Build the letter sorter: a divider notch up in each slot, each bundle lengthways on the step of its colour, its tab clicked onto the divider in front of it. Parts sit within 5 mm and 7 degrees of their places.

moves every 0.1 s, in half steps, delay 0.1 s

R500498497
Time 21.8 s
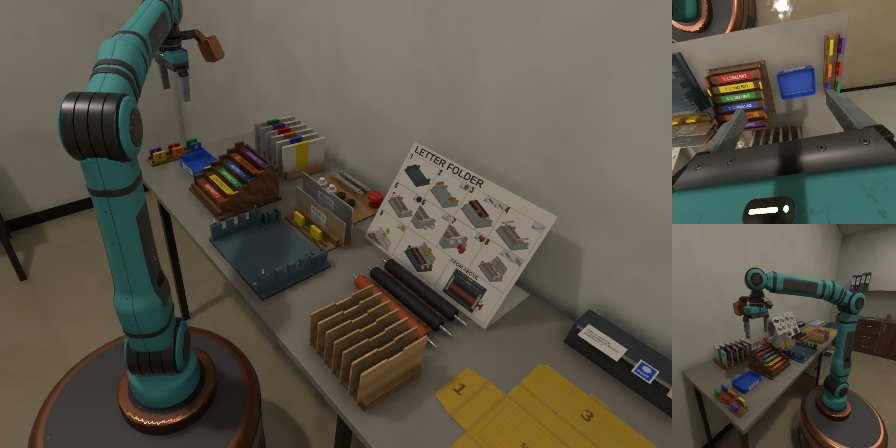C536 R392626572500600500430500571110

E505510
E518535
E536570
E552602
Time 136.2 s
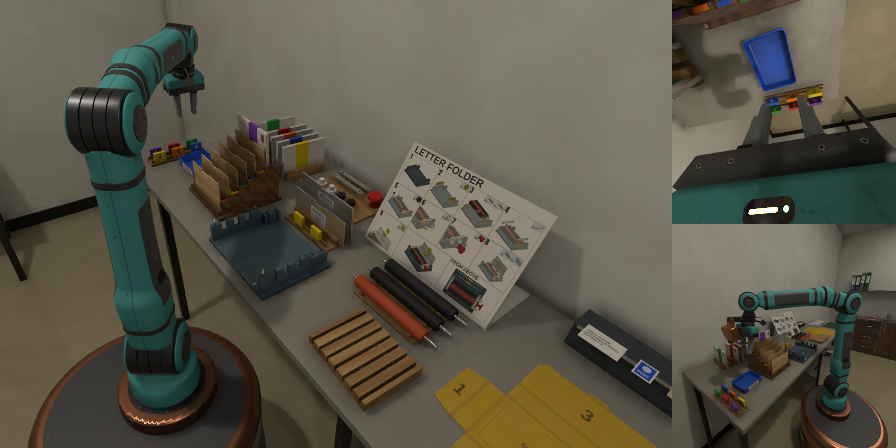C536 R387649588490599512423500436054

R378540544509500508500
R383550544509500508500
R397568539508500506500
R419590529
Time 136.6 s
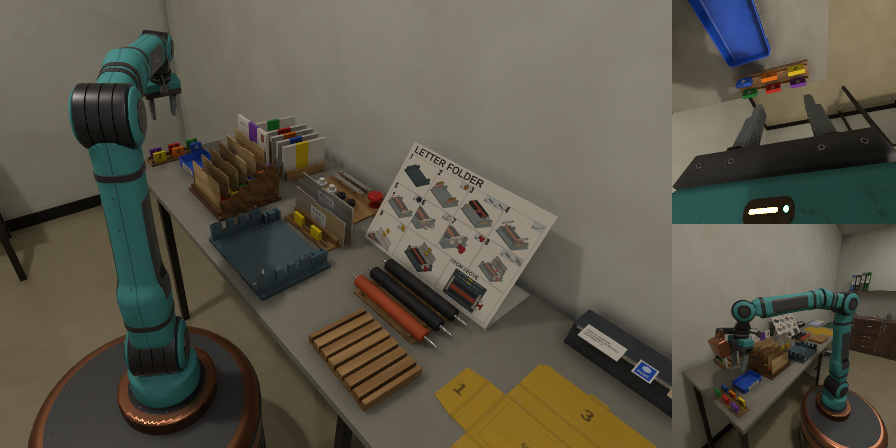C536 R366657597487598517423501436054

R449604518502500504500
R475604508
R492588501
R500562497
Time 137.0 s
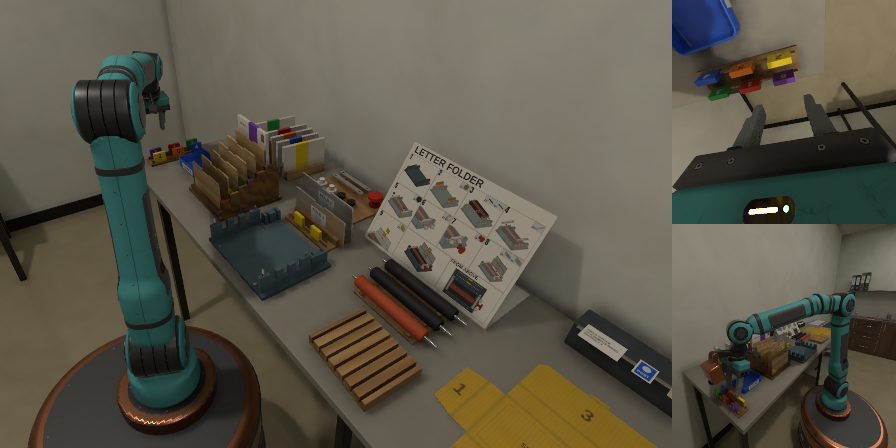C536 R357675601485597518423500436054

R501534496
hold
hold
hold
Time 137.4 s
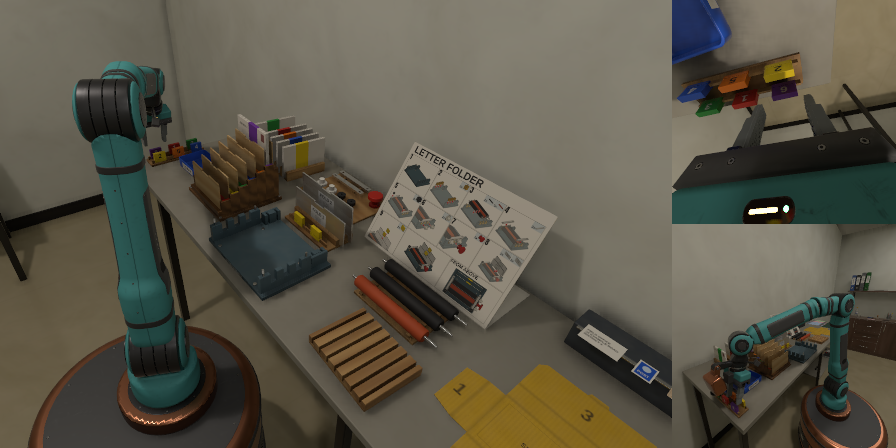C536 R357682600485597518423500436054

R500514497
R498532496
R498546496
R498542496
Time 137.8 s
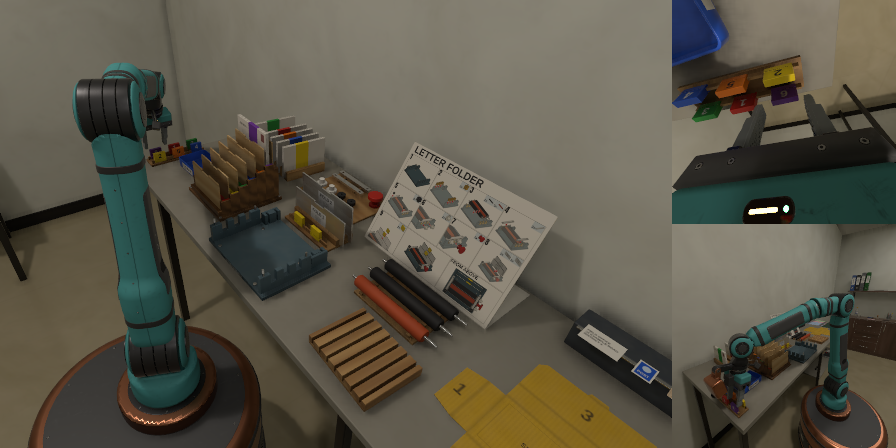C536 R357686600485597518423500436054

R498526496
hold
R500500497
hold
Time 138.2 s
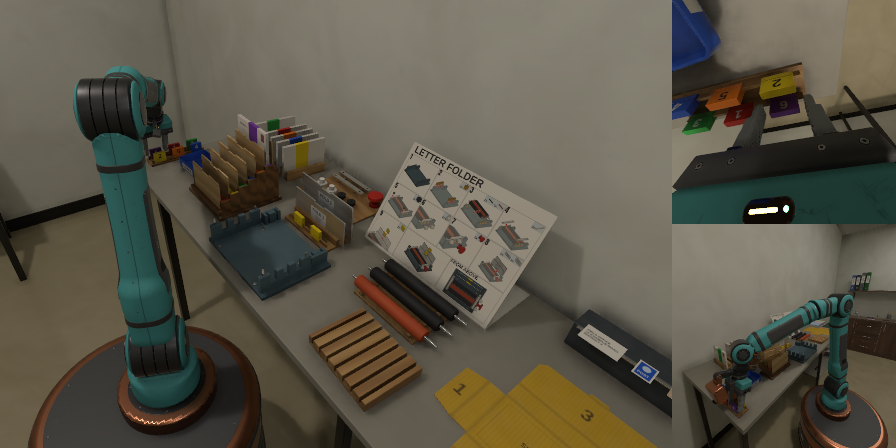C536 R357690600485597518423500436054

R501496498502500501460
R500496497502500501460
R500496497500500500460
R500498497501500498490
R500498497501500498490
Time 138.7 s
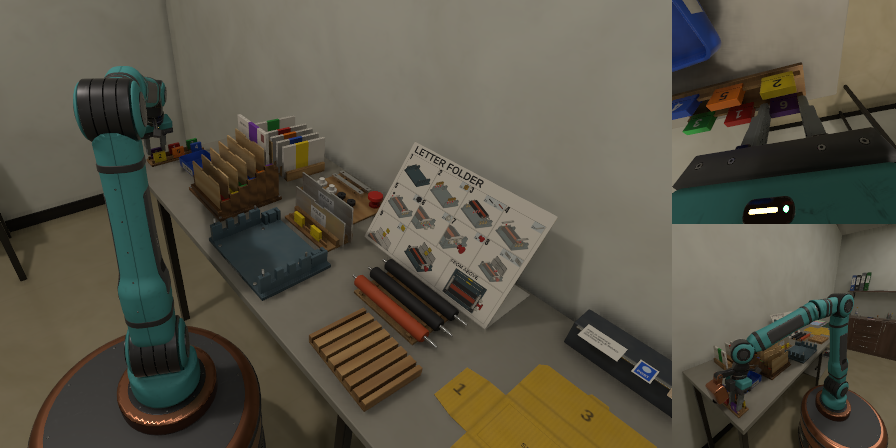C536 R357690600484597518423500436039

R500498497500500500490
hold
hold
hold
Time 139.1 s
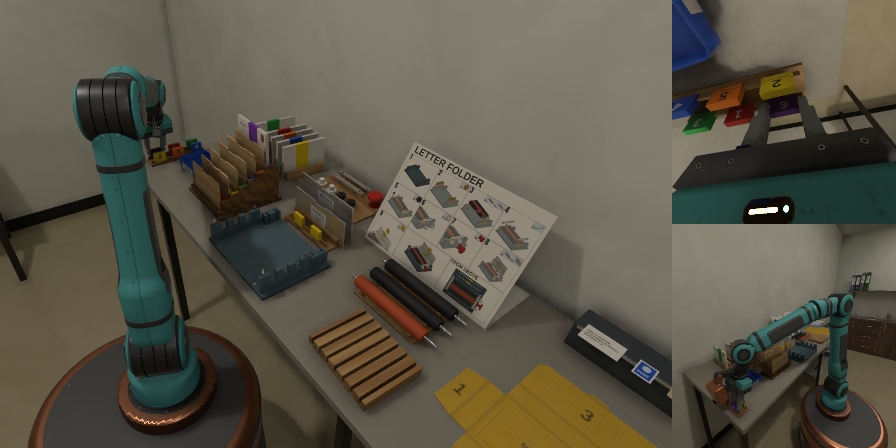C536 R357690600485597518423500436039

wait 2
R501482498
R500464497
R500432497
R500406497
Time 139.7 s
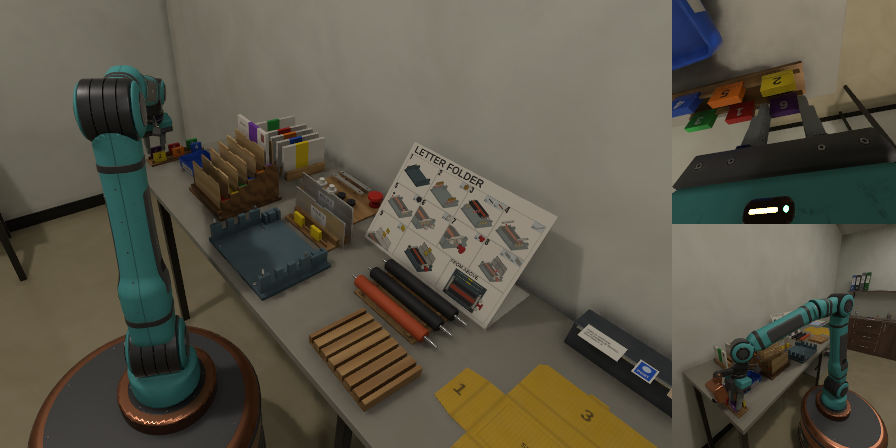C536 R357687600485597518423500436039

R500384497
R504374495500502500500
R520378488500510500500
R543388479500520500500
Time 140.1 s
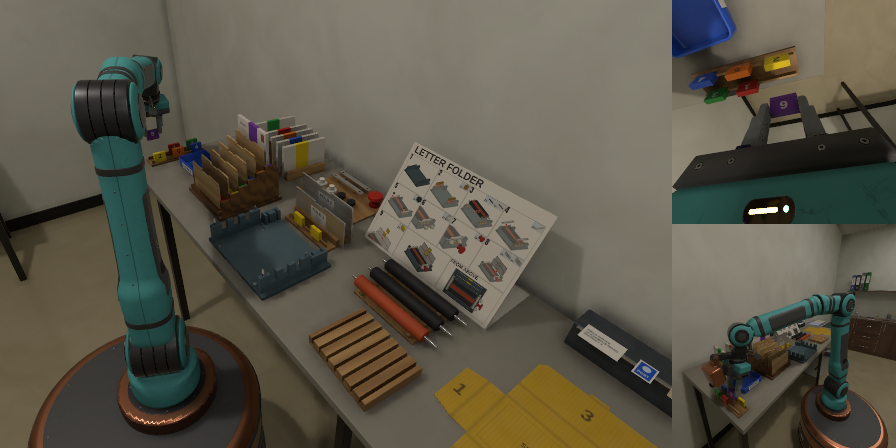C536 R357667600485597518423500437039

R562412470500532500500
R572430466501538498500
R578450463501542498500
R582458462501544498500
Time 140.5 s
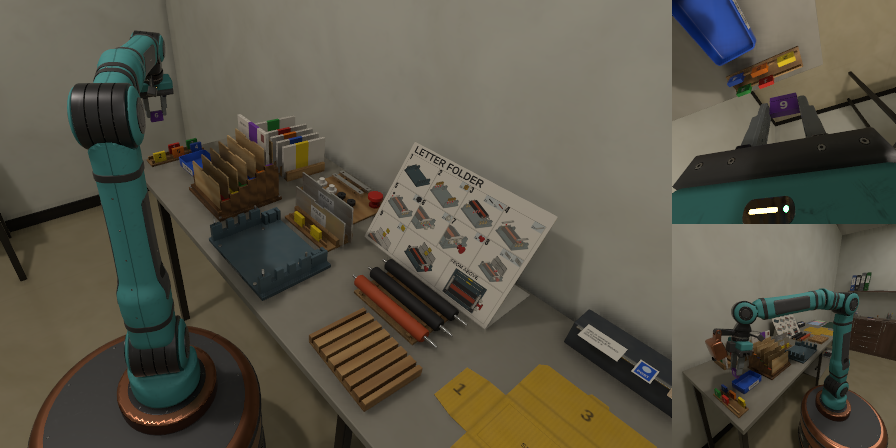C536 R368652595488597521412500453039

R583464459500544500500
R584466459500544500500
R585470461501544498500
R585470460501544498500
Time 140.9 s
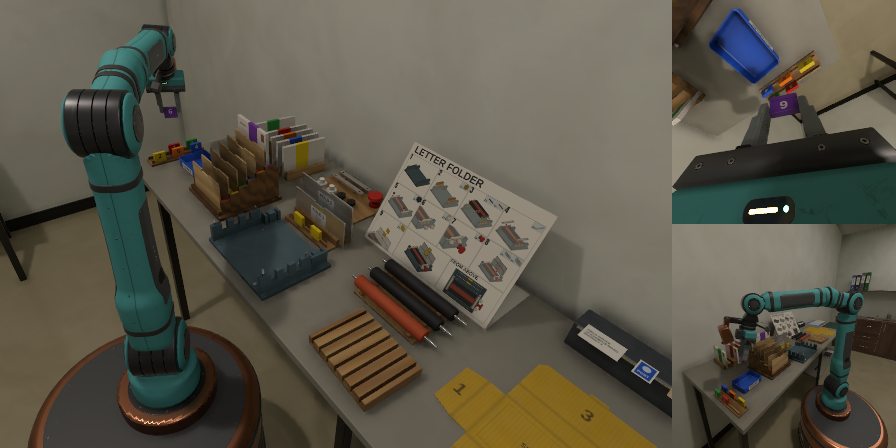C536 R383646588494597524402499478039

R585472459498544498500
R585470458500544500500
R586470458500544500500
R585468458500544498500
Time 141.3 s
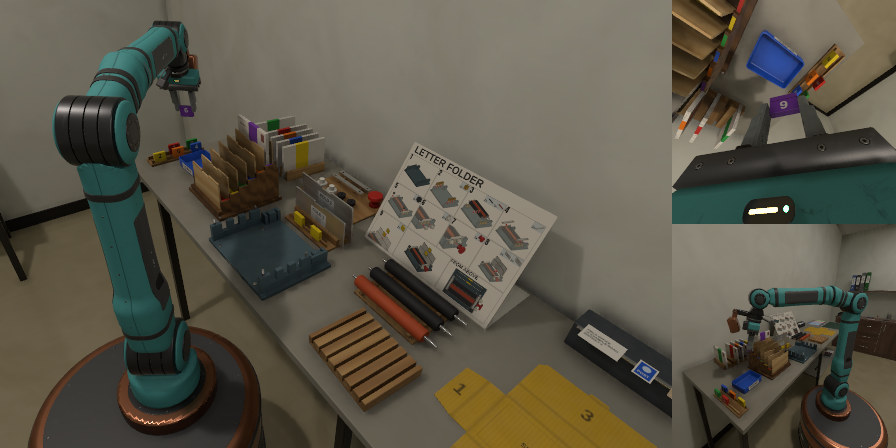C536 R398641582501597524400499505039

R585468458500544498500
R585470458500544498500
R585470458500544498500
R585470457500544500500
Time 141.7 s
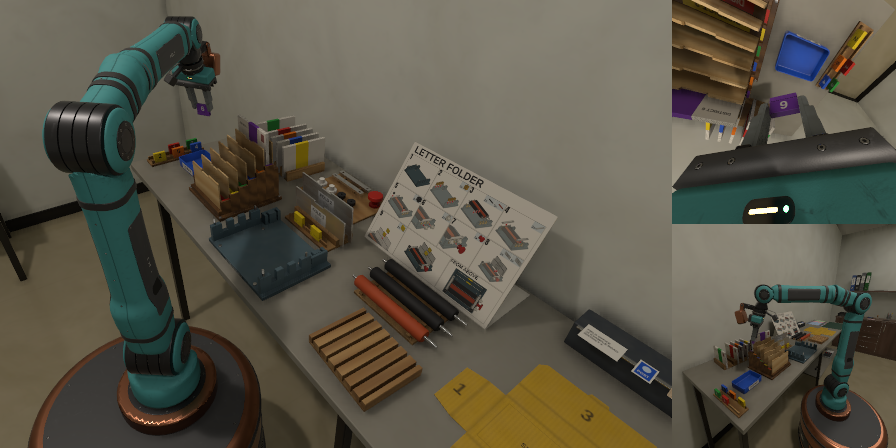C536 R413636574507597523405500532039

R587472458499544498500
R586472456499544498500
R585476456499544498500
R584480456500542500500
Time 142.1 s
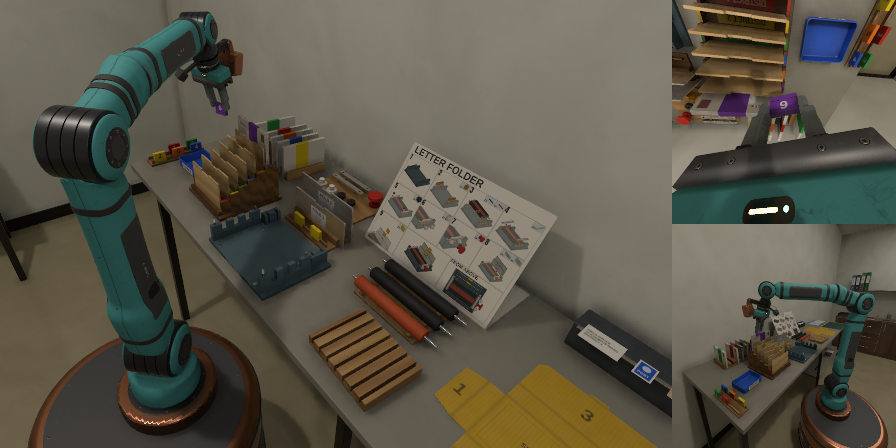C536 R429632567513597520418500557039

R580492461500538500500
R568506466499532498500
R544532477499522499500
R522556488499514499500
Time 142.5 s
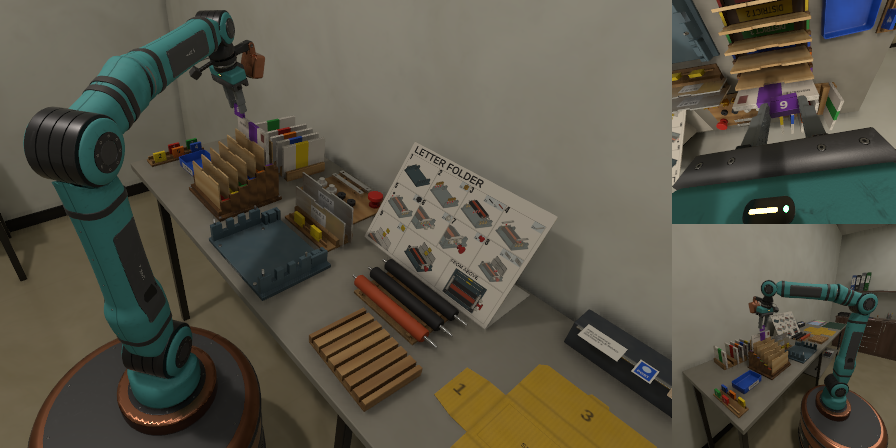C536 R442631561517597516433500574039

R510568498
R507564504
R507550504
R504536501
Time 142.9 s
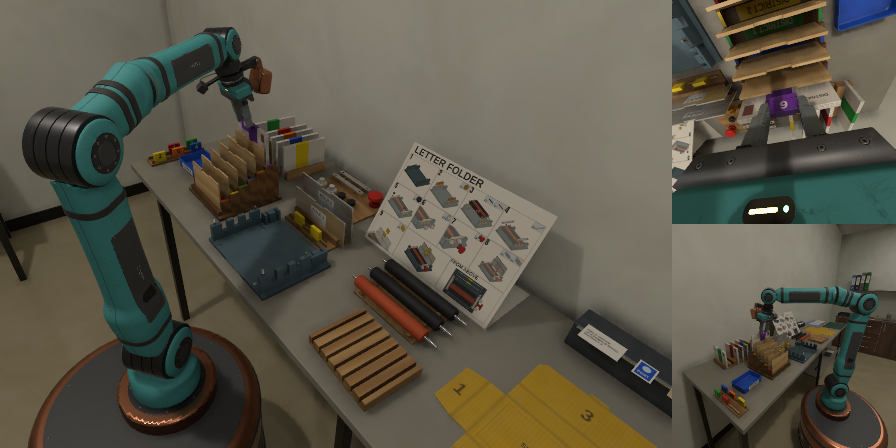C536 R445643561518597515436500577039

R503518500
hold
hold
R498498499
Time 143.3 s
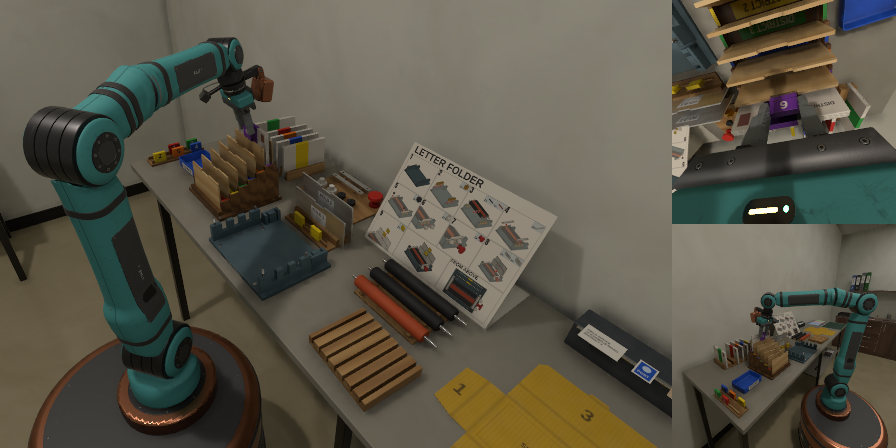C536 R445646561518597515436500577039

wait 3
R500500497
R500504497
R501508496
R501510498
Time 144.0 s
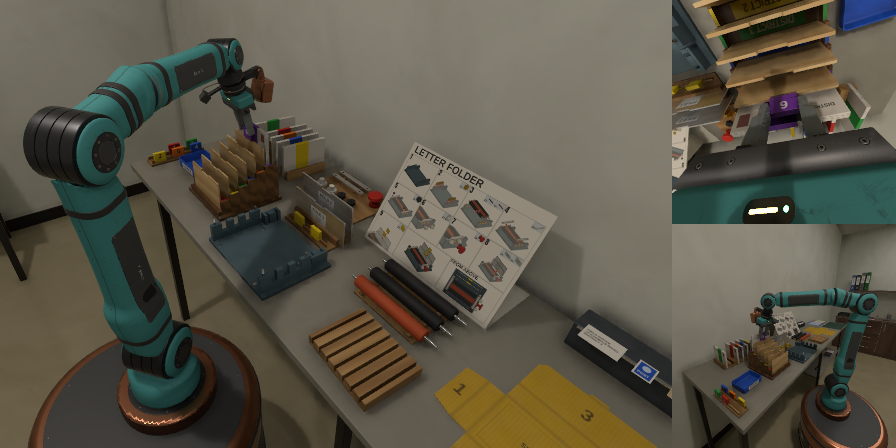C536 R445647561518597515436500577039

R501510498
R500510497
R500512497
R500512497
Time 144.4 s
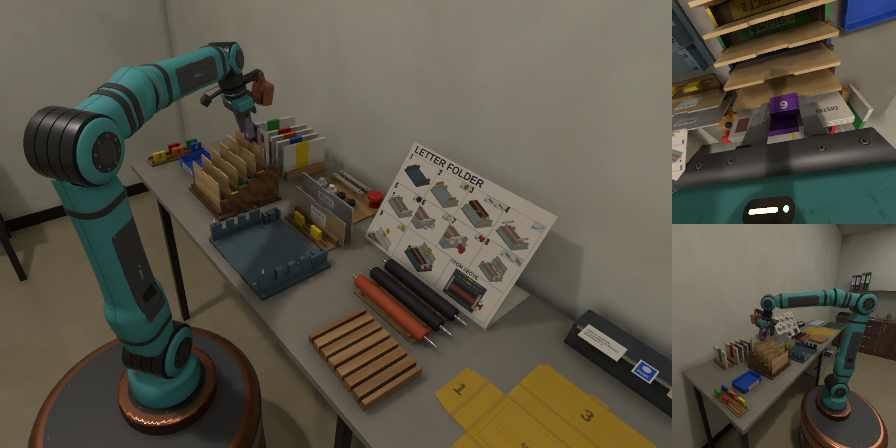C536 R445650561518597515436500577039

R500512497
R500512497
R500512497
R498516499
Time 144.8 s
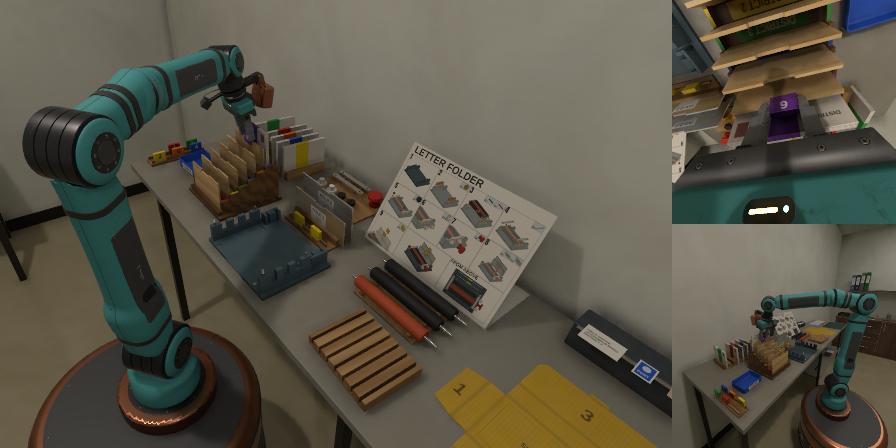C536 R445651561518597516436500577039

R500498497500500500500
hold
hold
hold
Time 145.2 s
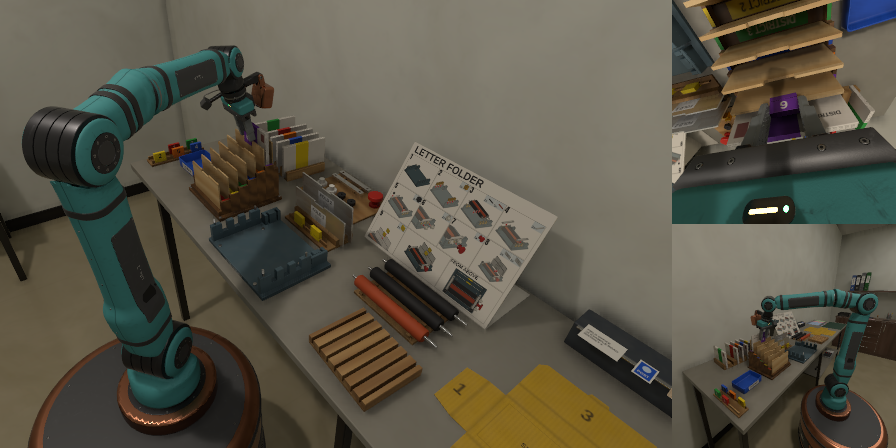C536 R445651561518597516436500577039

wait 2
R498498499500500500510
R498498499500500500509
R498496499
R498486496
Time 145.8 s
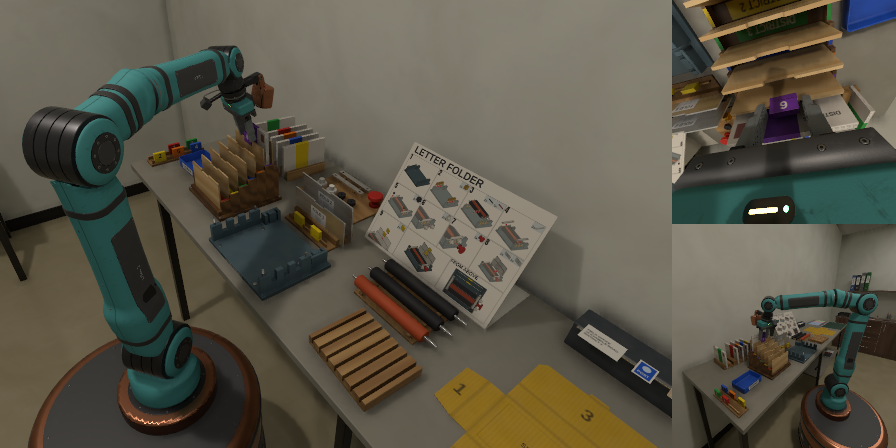C536 R445651561518597516436500577048

R495470493
R495446493
R494422495499500502500
R508420515497502503500
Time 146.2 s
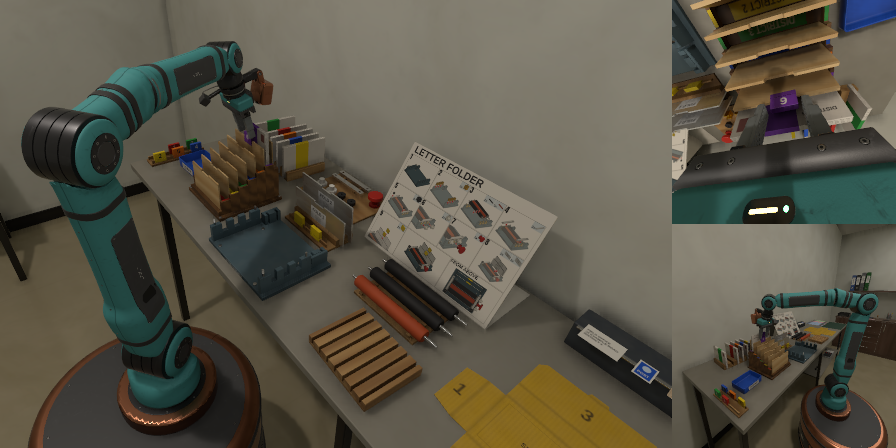C536 R445645560518597516436500577048

R526440543495502506500
R548476577494504508500
R560506597492504509479
R564526602491504511500
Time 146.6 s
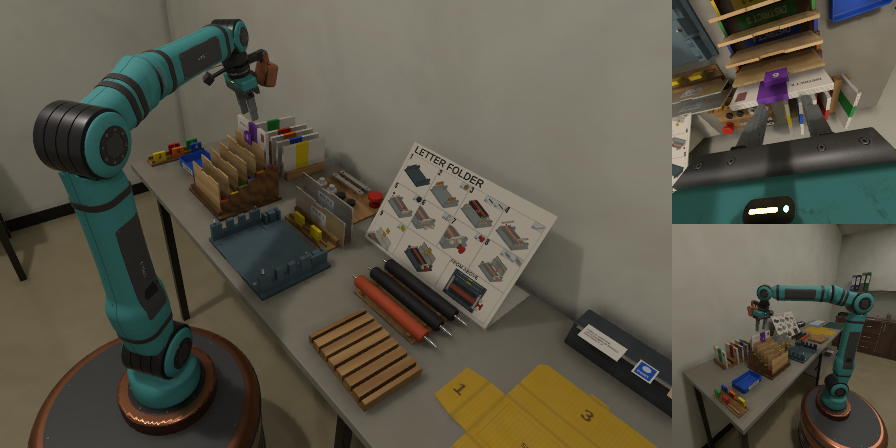C536 R450636569515598512437500578047

R566536600491504511500
R564542600491504511500
R563546598493504509500
R560554595491504511500
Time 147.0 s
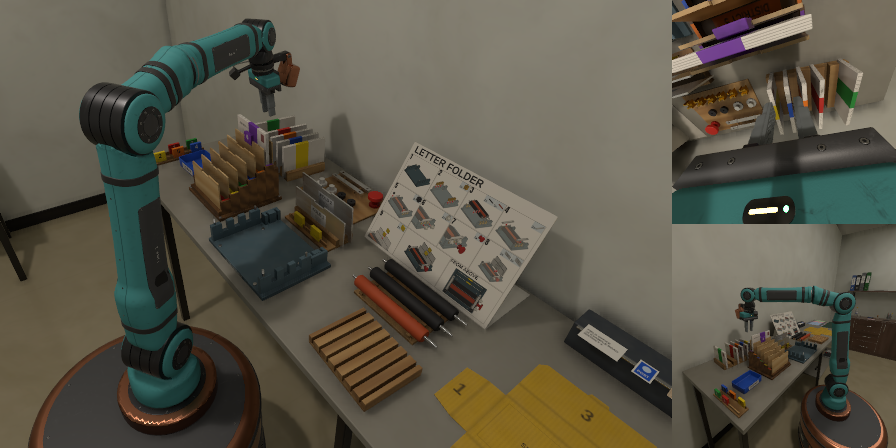C536 R461643588508599506439500579027

R559560591491504511500
R554568578493504510500
R542572561496502509500
R524562538
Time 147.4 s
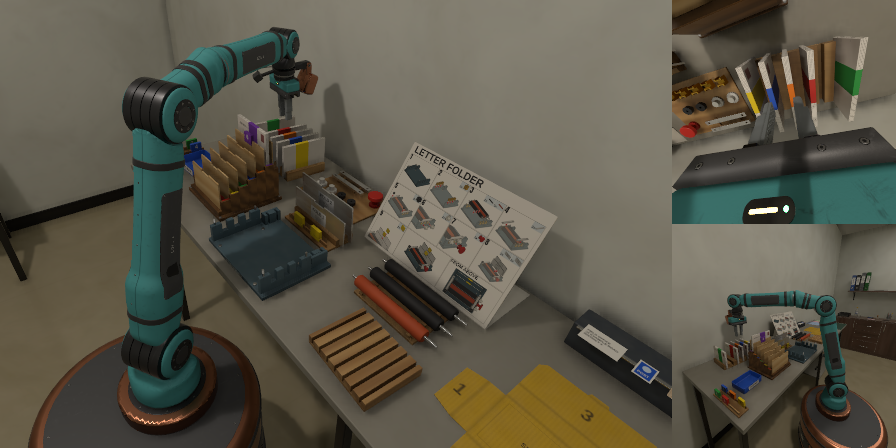C536 R472654604502600501441500581027

R513546517
R504526505500502500500
R501510498
hold
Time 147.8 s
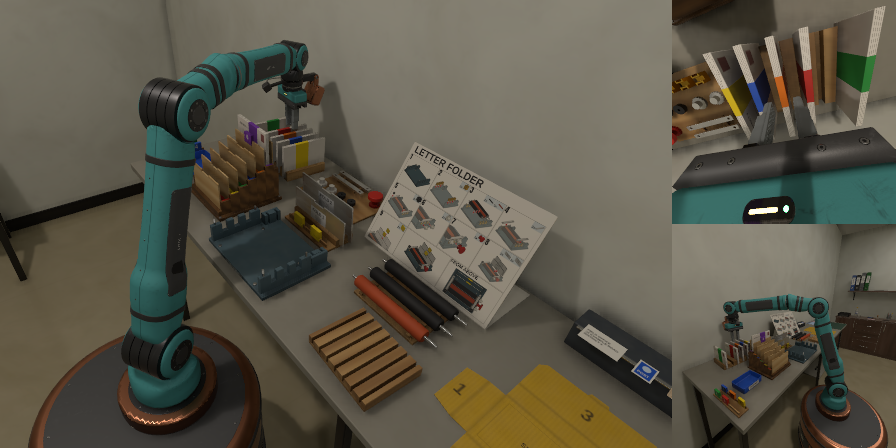C536 R474663608500600500441500581027

hold
hold
R500510497
R500524497
R500534497500502500500
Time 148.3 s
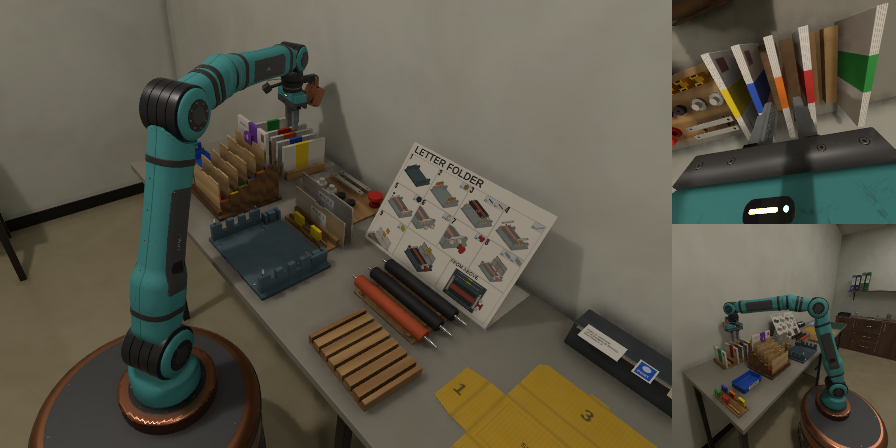C536 R474664608500600500441500581027

R500534497
R500520497
hold
R500500497
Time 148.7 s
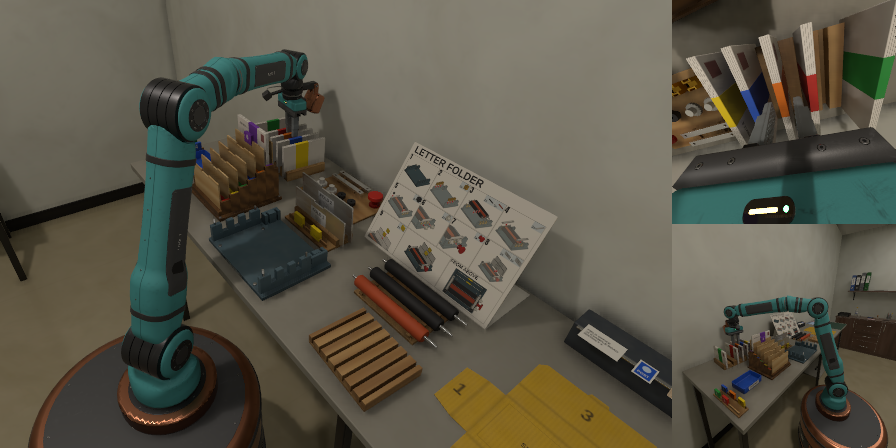C536 R474670608500600500442500582027

R500498497500500500473
hold
hold
hold
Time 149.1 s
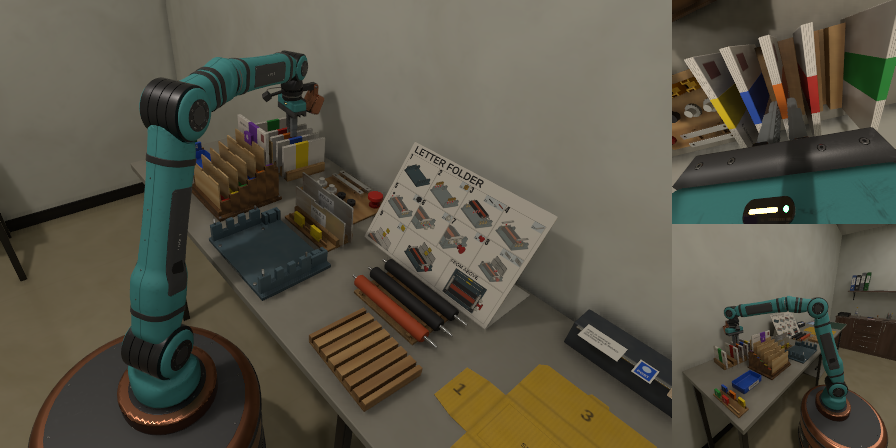C536 R474670607500600500442500582010

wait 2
R502482497
R502462497
R500428497
R500402497
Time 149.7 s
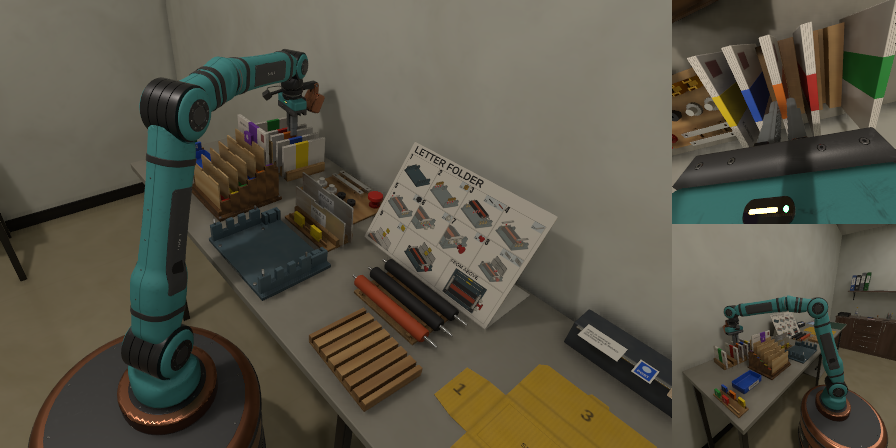C536 R474666607500600500442500582010

R500378497
R500368497
R500362497
R498364496500498500500
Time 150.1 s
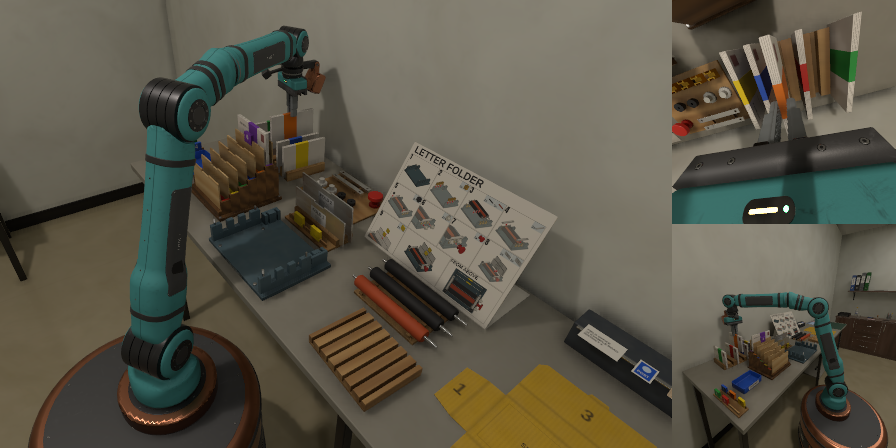C536 R474646607500600500442500582010

R493374485500488500500
R484390474500476500500
R477416463500464500500
R473440457500458500500
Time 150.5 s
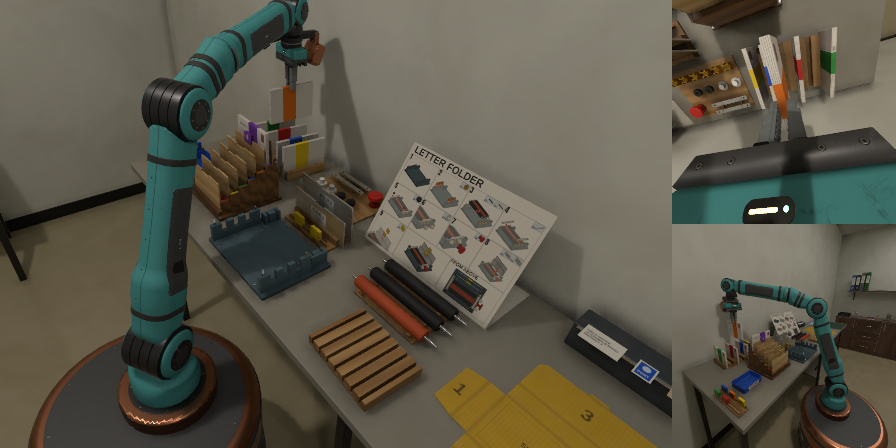C536 R472624605500600500435500576010

R472460453500456500500
R468468450500454500500
R468472449500454500500
R467474447501454502500
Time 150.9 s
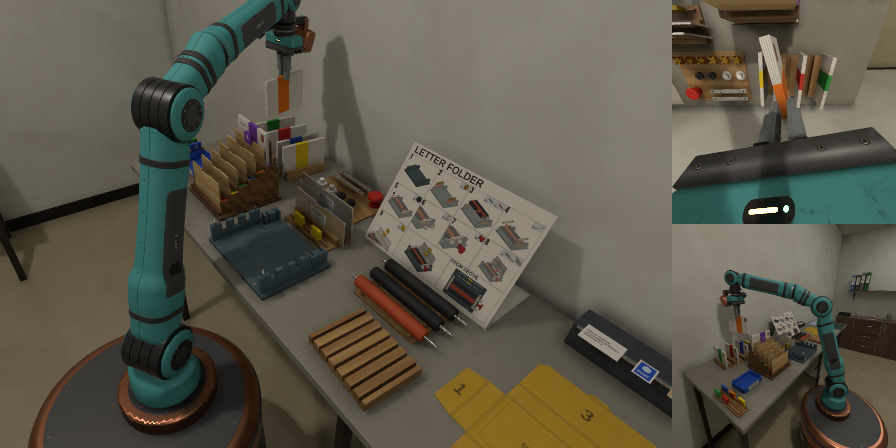C536 R467617597501600500417500555010

R467478445501454502500
R467478445500454500500
R465480445500454500500
R466482446500454500500
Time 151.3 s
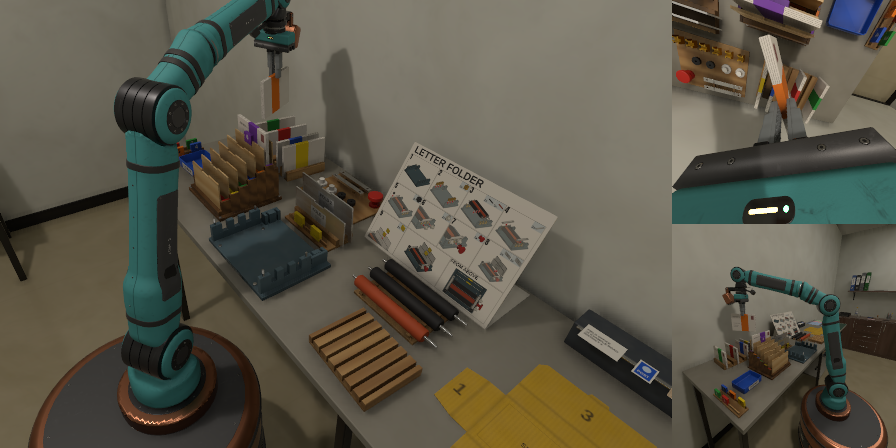C536 R461614588500600500404500529010

R466482445500454500500
R467482443500454500500
R465482444500454500500
R465486446500454500500
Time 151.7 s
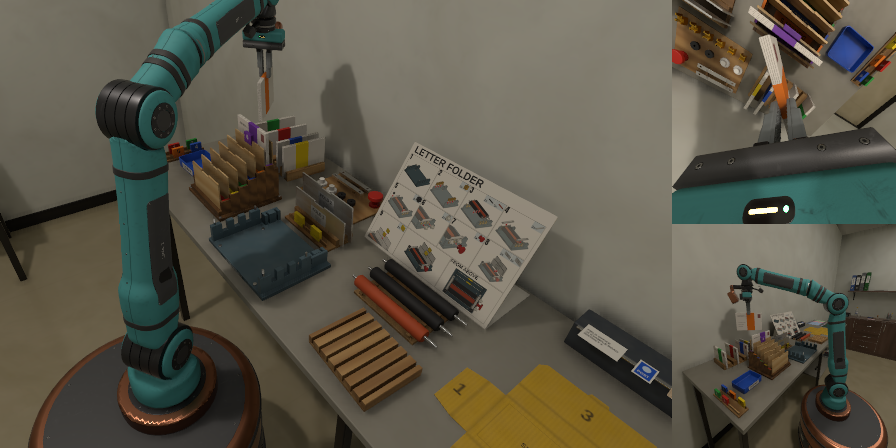C536 R455611579500600500400500501010

R465486445500454500500
R465486444500454500500
R465486443500454502500
R464490444500454502500
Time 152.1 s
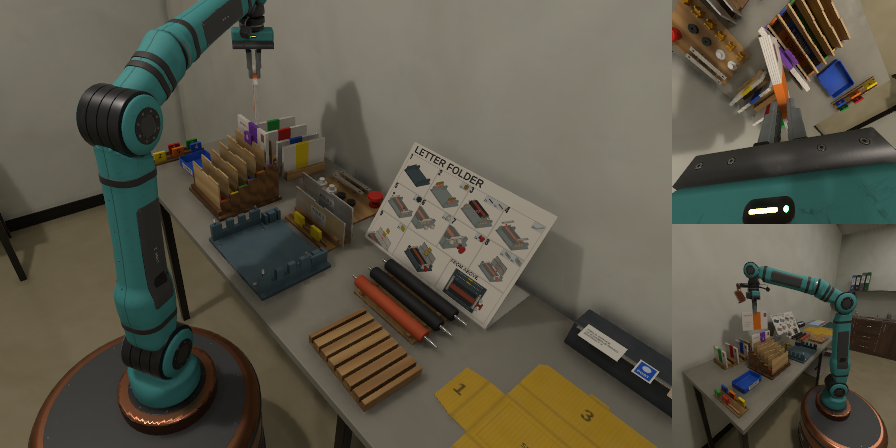C536 R449609569501600500404501473010

R465496445500454500500
R465504447500456500500
R473524455500460500500
R483546469500466500500
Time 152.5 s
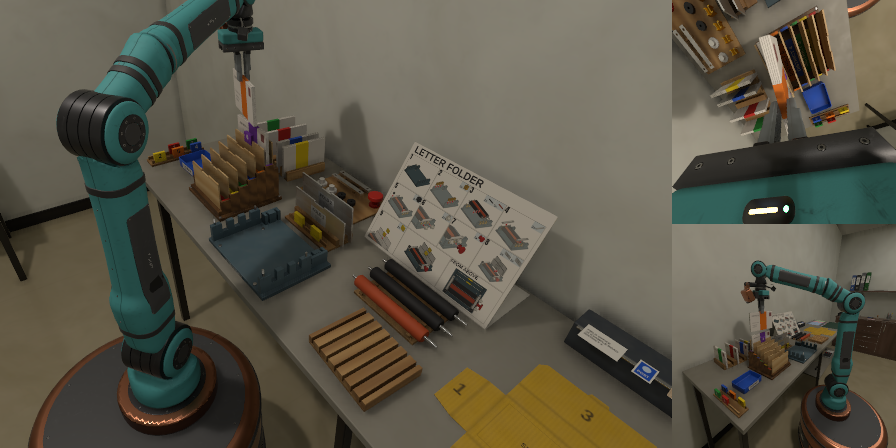C536 R443609560500600500415500447010

R496572488500478500500
R504582498500488500500
R506572502
R506548502
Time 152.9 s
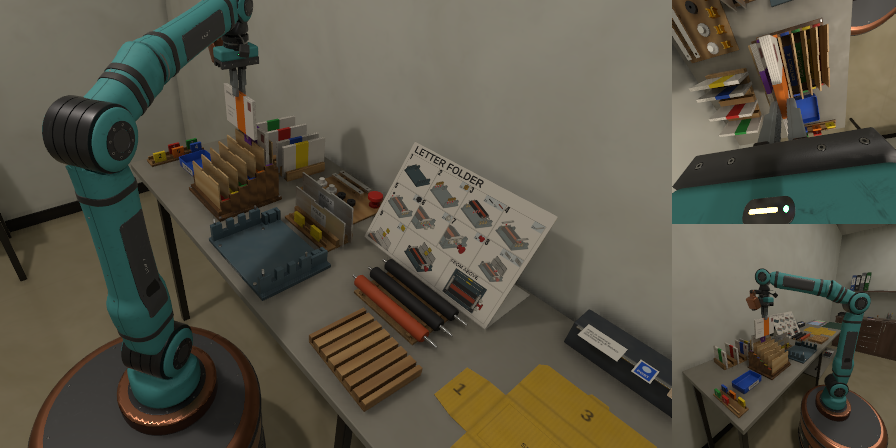C536 R442622558500600500423500436010

R503522500
hold
hold
hold
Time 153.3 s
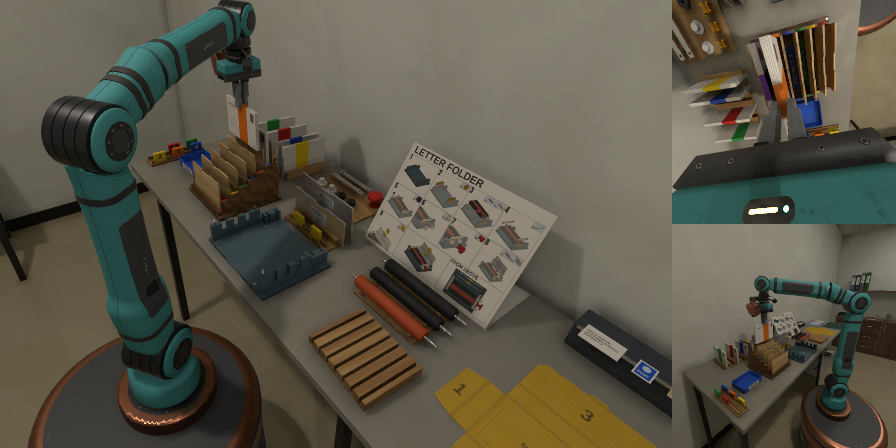C536 R443627559500600500423500436010

R498512499
R500528500
R501550498
R501562498
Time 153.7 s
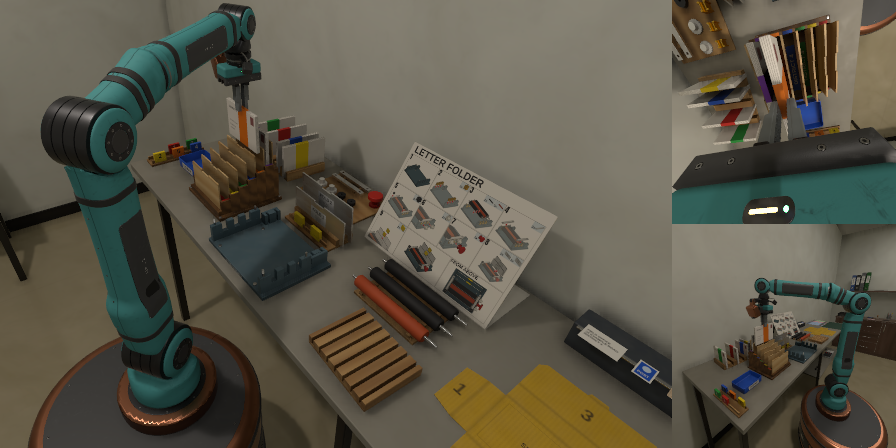C536 R443631559500600500423500436010

R501566498
R501560498
R500546497
R500536497
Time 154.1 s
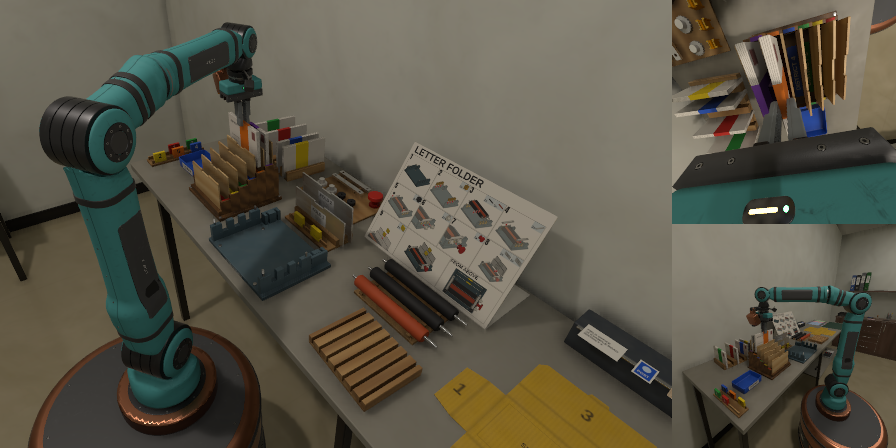C536 R443643559500600500423500436010

R500526497
R501520498
hold
R500504497
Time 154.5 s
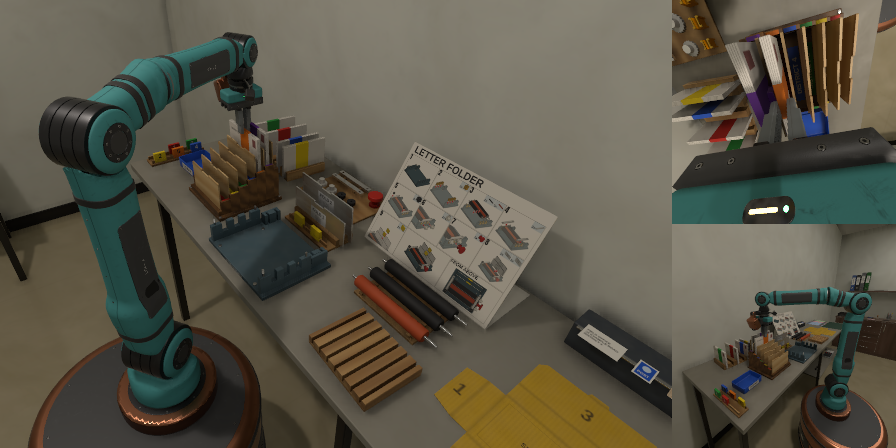C536 R443647559500600500423500436010

hold
hold
R498498499500500500510
R498498499500500500506
hold
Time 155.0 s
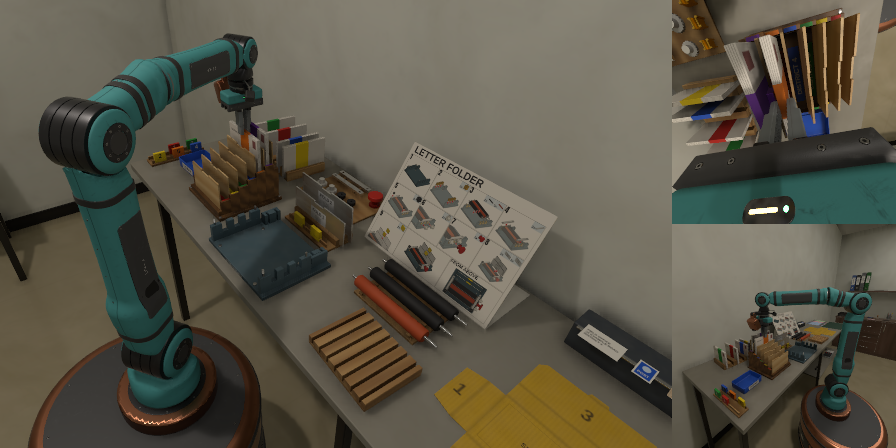C536 R443647559500600500423500436019

hold
R500488497
R500472497
R488456505502500501500
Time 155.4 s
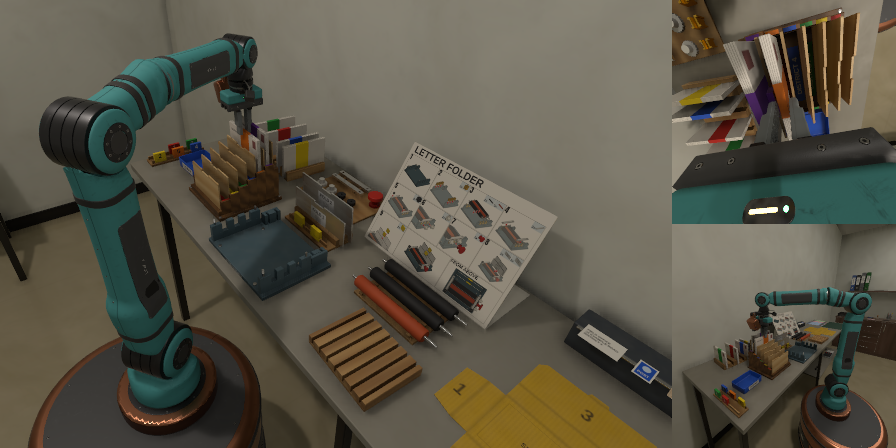C536 R443647559500600500423500436016

R465446520503500503500
R435456540505500504500
R411480556506500505500
R397508568508500506500
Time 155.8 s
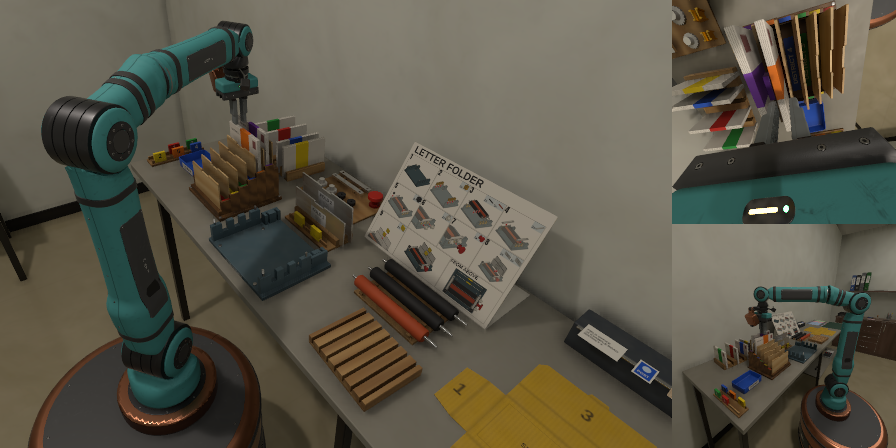C536 R436639564499600502423500436016

R391526571509500508500
R390534570509500508500
R391538568509500508500
R393540569509500508538
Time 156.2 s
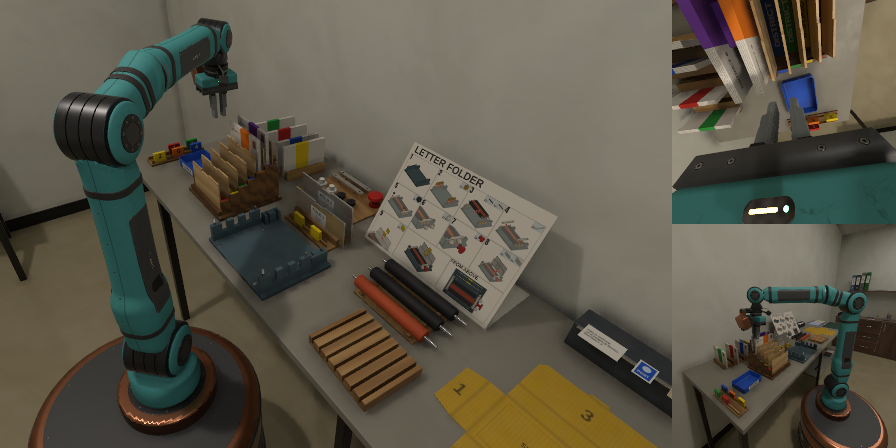C536 R417643577495600507423501436016

R393540569511500509500
R393542569509500511500
R394544568511500509500
R395548566511500509500
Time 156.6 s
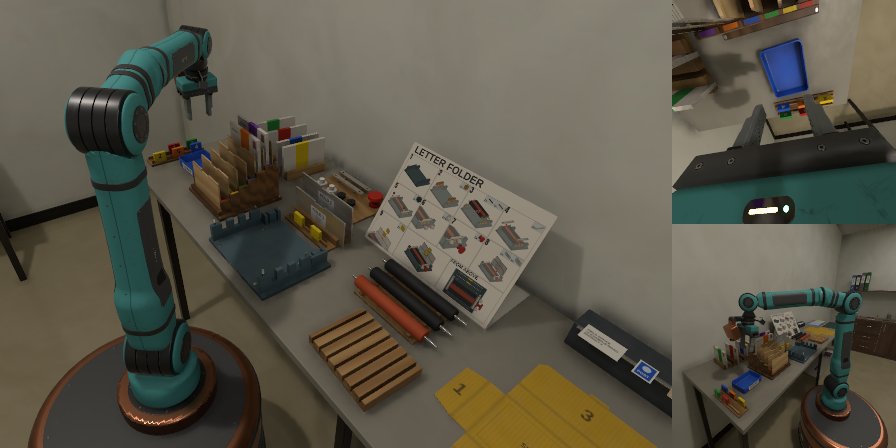C536 R398651589491599512423500436054

R398554566511500509500
R409568559509500508500
R424586551508500506500
R445598535
